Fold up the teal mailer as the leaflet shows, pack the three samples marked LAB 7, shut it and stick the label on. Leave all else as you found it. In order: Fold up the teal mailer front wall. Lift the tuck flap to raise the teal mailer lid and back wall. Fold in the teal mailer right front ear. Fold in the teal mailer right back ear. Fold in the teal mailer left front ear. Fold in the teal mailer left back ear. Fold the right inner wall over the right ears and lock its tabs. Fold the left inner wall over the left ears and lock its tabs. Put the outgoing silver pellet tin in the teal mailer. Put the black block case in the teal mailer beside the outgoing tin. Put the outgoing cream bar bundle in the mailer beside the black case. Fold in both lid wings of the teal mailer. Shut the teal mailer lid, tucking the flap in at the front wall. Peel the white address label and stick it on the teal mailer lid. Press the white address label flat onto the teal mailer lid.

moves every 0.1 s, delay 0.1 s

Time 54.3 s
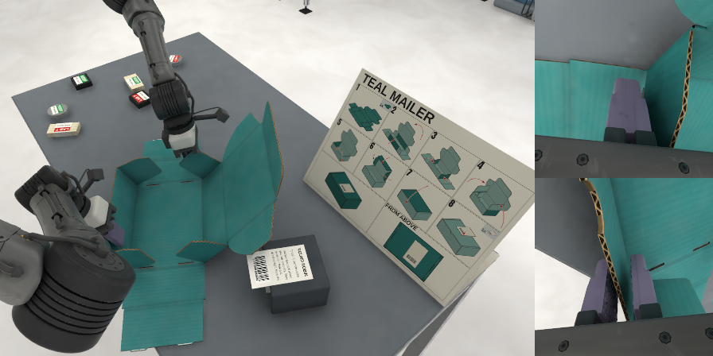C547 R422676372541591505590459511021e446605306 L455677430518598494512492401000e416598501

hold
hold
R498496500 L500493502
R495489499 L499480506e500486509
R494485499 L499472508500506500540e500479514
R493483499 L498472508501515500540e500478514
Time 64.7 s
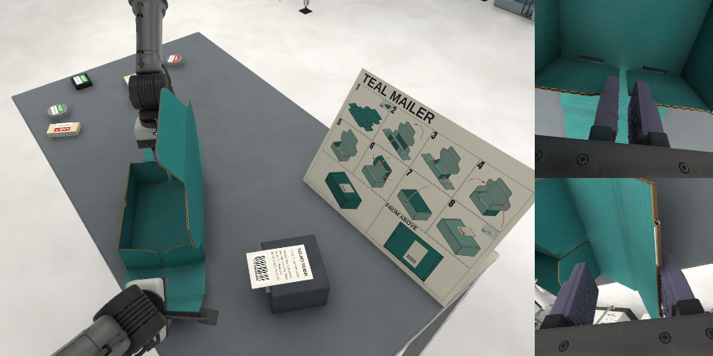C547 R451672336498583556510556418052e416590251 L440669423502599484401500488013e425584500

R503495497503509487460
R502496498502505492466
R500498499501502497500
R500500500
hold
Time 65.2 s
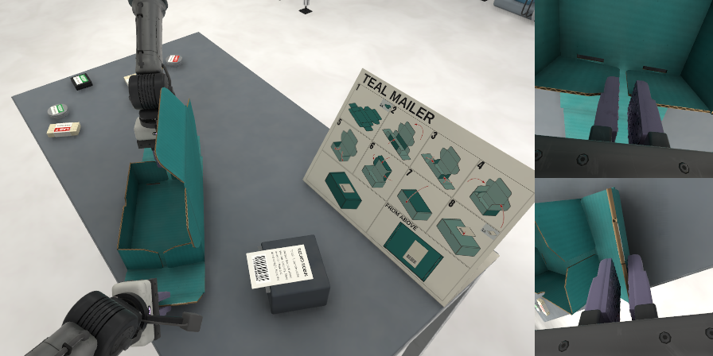C547 R452670335519579558510557419007e409590248 L440669423502599484401500488013e425584501

hold
hold
hold
R499494506496500499500
R498488511490500499500
R497483517486500498500
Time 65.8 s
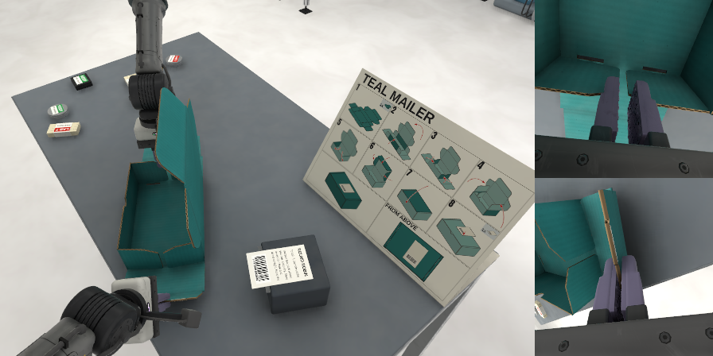C547 R452668336520582554510553416002e409590248 L440669423502599484401500488013e425584501

R497481520484500498500
R497480525481500498500
R497480528480499498500e533514530
R496483530480499497500e537515538
R495487531480500497500
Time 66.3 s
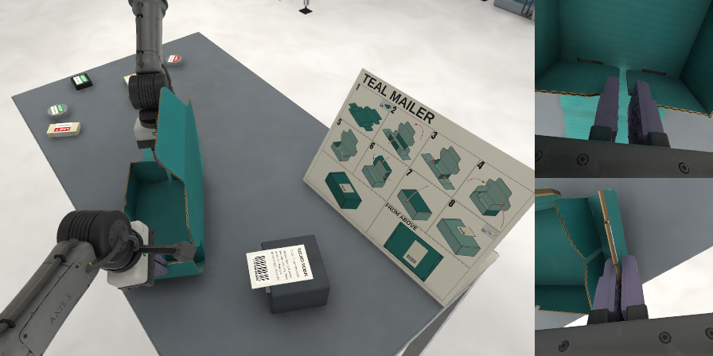C547 R451658346523595523512520403002e419595257 L440669423502599484401500488013e425584500

R495490533480500497500
R495494533481500497500
R496499529483500498500
R497502524487499498500
R497504518491499499500
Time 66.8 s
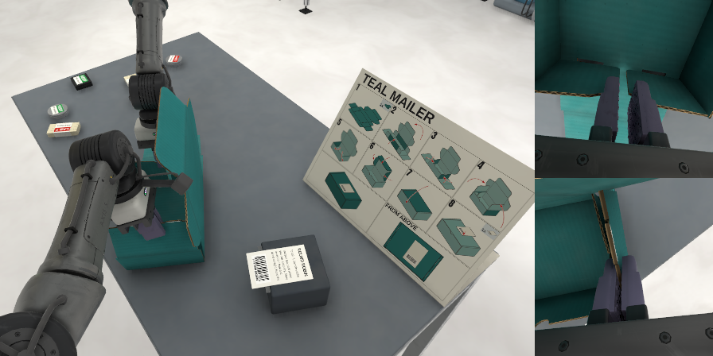C547 R449652361528595487512483402002e437604283 L440669423502599484401500488013e425585500

R498505512494500499500
R500506500496500499500
R501507489496500499500e501496495
R502510482494499499500
R502512481492499499500
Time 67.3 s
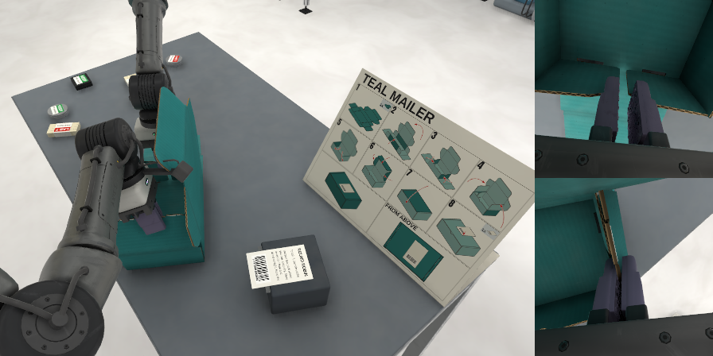C547 R449653362529593476511471405002e441605292 L440669423502599484401500488013e425585500

R502514482490500499500
R501516484488500498500e505497505
R501516488486500498500e511493514
R501514492487499498500e512492518
R500508496492499499500e508495512
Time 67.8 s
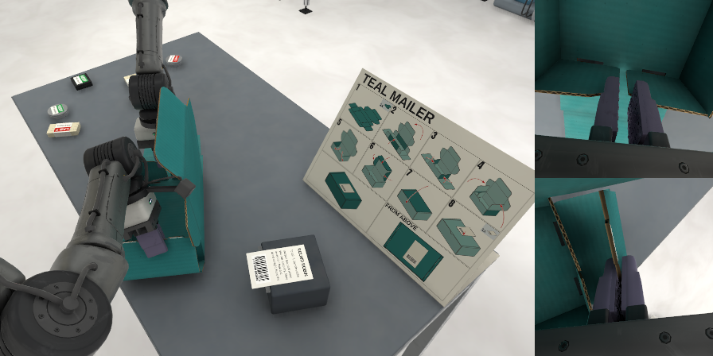C547 R450660354531584457510452413002e443603294 L440669423502599484401500488013e425585501

hold
hold
R500500498499500500500
hold
hold
R500501499498499500500
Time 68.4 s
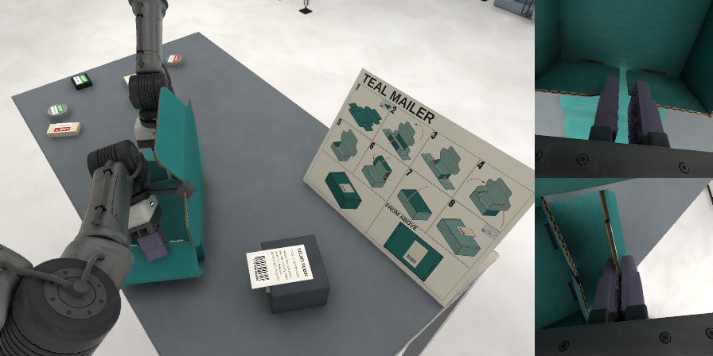C547 R450661353532582453510448415002e445602296 L440669423502599484401500488013e425585501

R500502498499499500500e505493503
R500500494510500501500e503484483
R501498489522500503500e492481457
R501498487528500504500e479487443
R500498488528500504528e471492444
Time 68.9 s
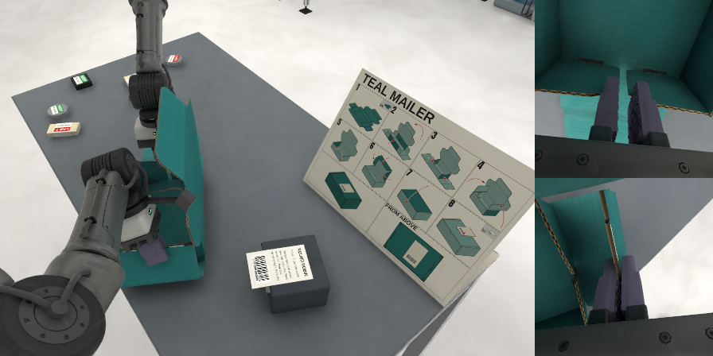C547 R450661350530591471511467406002e444597288 L440669423502599484401500488013e425584501

R500498490526500503500
R500498491523500503540
R499499492519500505540
R499497491515500506500
R498490492511499507500
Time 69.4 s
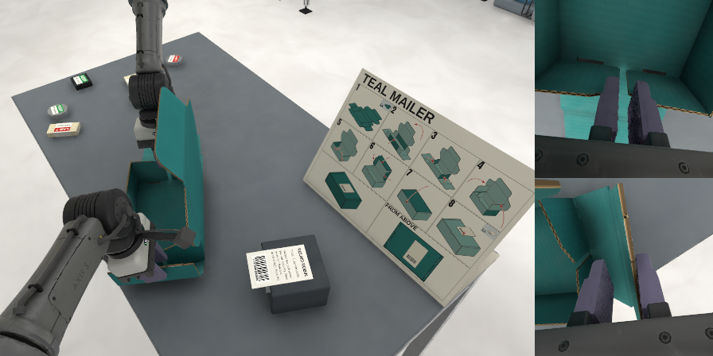C547 R450660345523597512512510401030e429592264 L440669423502599484401500488013e425585501

R497483490510499508500
R497482485512498509500
R499486479515497511500
R502497472517496512500
R505507466519496512500
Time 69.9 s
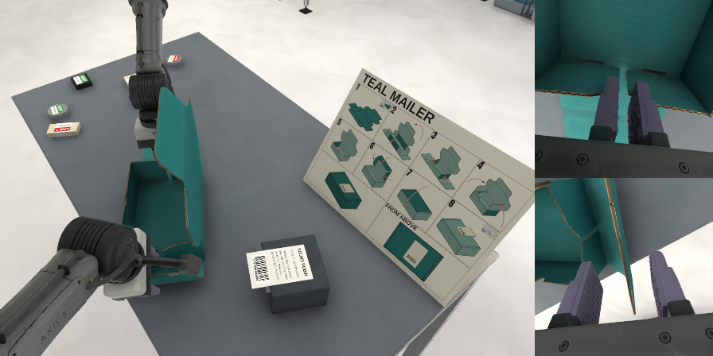C547 R450652337506593535512535407047e420582251 L440669423502599484401500488013e425585501

R505517466520497511500e475498485
R503528479520498507500
R500536496520499503500
R498535511518500502500
R496527521514500501500
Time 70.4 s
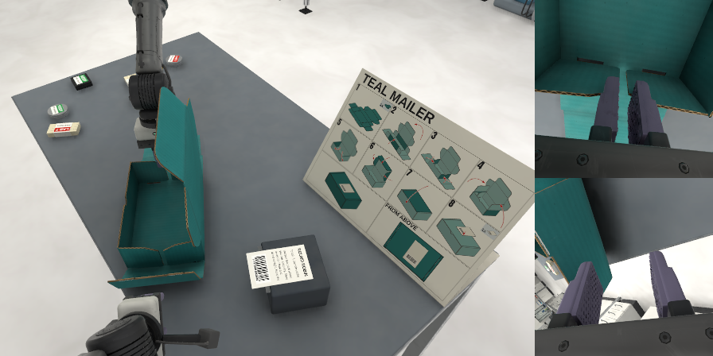C547 R452666327492575566509567426047e410583246 L440669423502599484401500488013e425584500

R496512527508500500500
R496500529503500500500
R496495531
R495496531498500500500e518501512
R495497531497500500500e522499514
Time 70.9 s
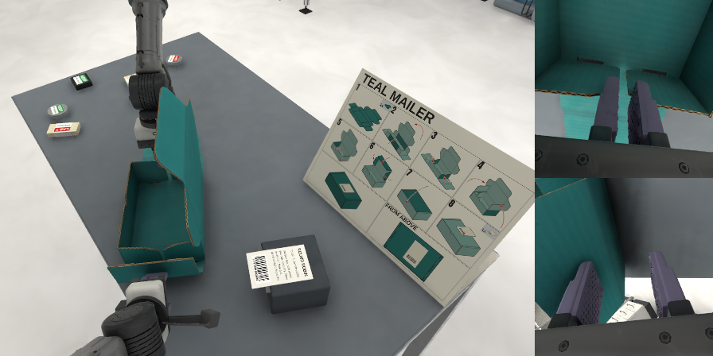C547 R450669342492568573508574433047e413593252 L440669423502599484401500488013e425584500

R496498530496500500503e521500515
R495499529e518504515
R496499527e515505514
R496501524e513505514
R496501523498500500500
